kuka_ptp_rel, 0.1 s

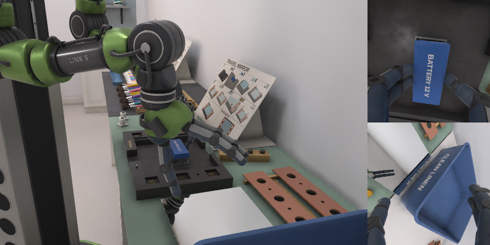R joints 0 -6 108 0 -103 0, 513 -220 223, 64 0 -76, 76 0 64, 126, tips 0 -75 146, 12 74 147, -12 74 147. L joints -18 -23 96 -35 -55 -112, 323 192 54, -6 -3 -100, 82 56 -7, 44, tips 0 31 145, 12 -30 147, -12 -30 147. Torso joints 816. Base. Camera 615 -682 505, -28 89 -37, 95 31 3

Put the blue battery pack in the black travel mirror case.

L: GRIP(29.4)
